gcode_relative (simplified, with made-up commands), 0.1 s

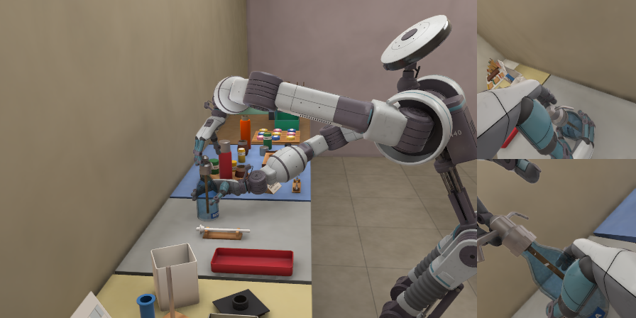R 866 244 98, 19 95 -23, 98 -20 -1, 83, tips 16 7 152, 29 111 154, 8 111 155. L 864 191 268, -1 -10 -99, -8 -99 10, 108, tips 21 7 153, 30 -123 154, 6 -120 155. Base. Camera -212 1682 848, 50 -81 -31, -85 -52 -3

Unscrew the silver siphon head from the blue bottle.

T1 G91 G1 X0.8 Y-0.9 Z-0.2 A0.0 B0.0 C0.0 S97.7
T1 M100 (thumb) 1.1 -0.4 0.1
T2 G91 G1 X0.1 Y2.7 Z-0.2 A0.0 B0.0 C0.0 S109.5
